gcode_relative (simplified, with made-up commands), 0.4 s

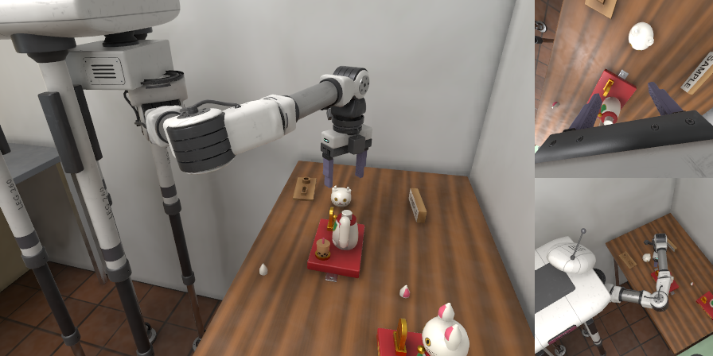R 686 7 139, 1 0 -100, 77 64 1, 82. Base. Camera 677 -744 531, -21 86 -47, 98 21 -4

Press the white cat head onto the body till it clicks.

G91 G1 X-3.7 Y77.6 Z-44.0 A0.1 B0.4 C0.8 S82.3
